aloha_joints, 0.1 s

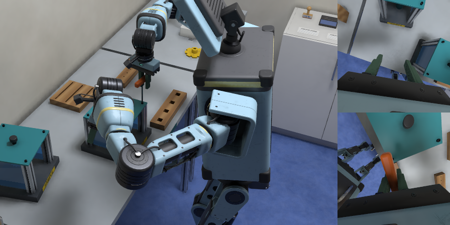R joints 111 35 -93 122 102 -89 18, 336 -114 259, 0 -1 -100, 93 -36 0, 17. L joints 104 55 -83 121 83 -90 -117, 430 240 282, 31 -1 -95, -5 -100 0, 60. Torso joints 515. Base. Camera -10 1374 1325, 13 -77 -62, -98 -19 3
[1.809, 0.967, -1.444, 2.118, 1.446, -1.579, -2.047, 0.55, 1.940, 0.610, -1.621, 2.132, 1.774, -1.547, 0.317, 0.16, 0.515, 0.000, 0.000, 0.000]

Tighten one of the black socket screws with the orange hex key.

[1.810, 0.967, -1.444, 2.118, 1.446, -1.579, -2.047, 0.55, 1.936, 0.611, -1.616, 2.134, 1.769, -1.550, 0.279, 0.00, 0.515, 0.000, 0.000, 0.000]
